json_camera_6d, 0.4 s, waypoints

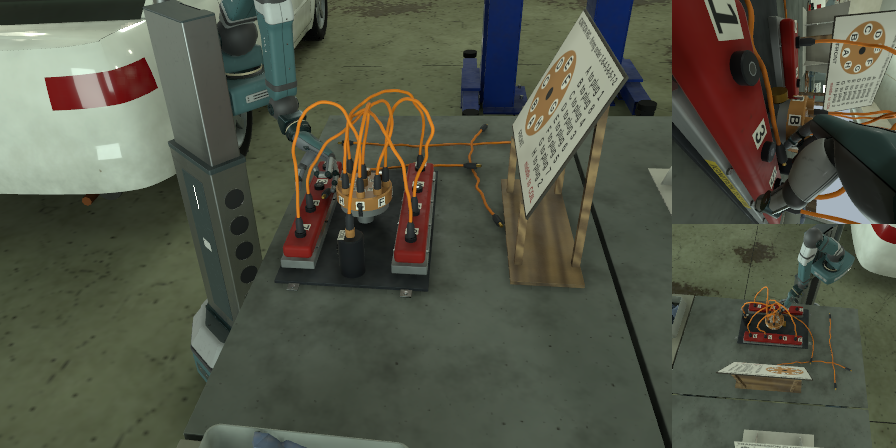R -49 -92 1482, -13 97 -20, 95 6 -32, 52, tips 15 1 124, 15 92 125, 6 44 74. Base. Camera 1660, -7 -83 -55
{"arm": {"position": [-0.049, -0.092, 1.482], "rotation": [0.297, 0.230, 0.927, 0.947, 0.057, -0.317], "gripper": 0.052, "thumb": [0.015, 0.001, 0.124], "index": [0.015, 0.092, 0.125], "middle": [0.006, 0.044, 0.074]}, "base": [0.000, 0.000, 0.000]}

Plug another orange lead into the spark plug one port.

{"arm": {"position": [-0.049, -0.089, 1.484], "rotation": [0.289, 0.254, 0.923, 0.950, 0.046, -0.310], "gripper": 0.052, "thumb": [0.015, 0.001, 0.124], "index": [0.015, 0.093, 0.125], "middle": [0.006, 0.044, 0.075]}, "base": [0.000, 0.000, 0.001]}
